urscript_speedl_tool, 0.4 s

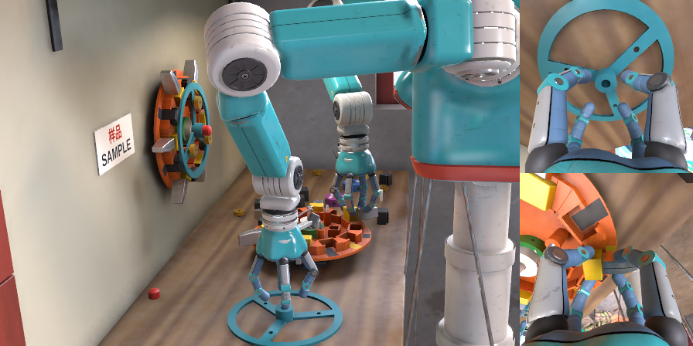R 188 503 1373, 3 100 -8, 89 -7 -46, 35, tips 0 -28 123, 21 0 123, 0 19 123, -28 0 123. L 17 541 1062, 1 100 1, 100 -1 5, 50, tips 0 32 123, 32 0 124, 0 -31 123, -31 0 123. Base. Camera 592, -1 29 96, 100 5 0

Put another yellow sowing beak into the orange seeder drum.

speedl(in_tool([-0.002, 0.003, 0.006, 0.07, 0.06, 0.00]), a=5) # right
rq_move(215) # right
set_thumb([0.000, 0.000, 0.000]) # right
set_index([0.000, 0.000, 0.000]) # right
set_middle([0.000, 0.000, 0.000]) # right
set_ring([0.000, 0.000, 0.000]) # right
speedl(in_tool([0.000, 0.000, 0.000, 0.00, 0.00, 0.00]), a=5) # left
rq_move(154) # left
set_thumb([0.000, 0.000, 0.000]) # left
set_index([0.000, 0.000, 0.000]) # left
set_middle([0.000, 0.000, 0.000]) # left
set_ring([0.000, 0.000, 0.000]) # left
set_base([0.000, 0.000, 0.000])
